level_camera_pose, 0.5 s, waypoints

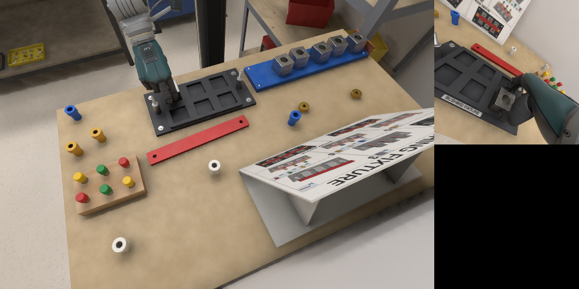R -133 489 423, 7 100 1, 36 -2 -93, 38, tips 15 21 124, 23 74 125, 7 74 126, -11 43 56, -22 42 51. Base. Camera 1386, 0 89 46, 100 0 0
R467622356507600501536498407038t500500500i500500500m500500500r500500500l500500500 B500500500

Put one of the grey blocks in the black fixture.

R467623356507600501536498407023t503532489i498483496m500485496l501500501
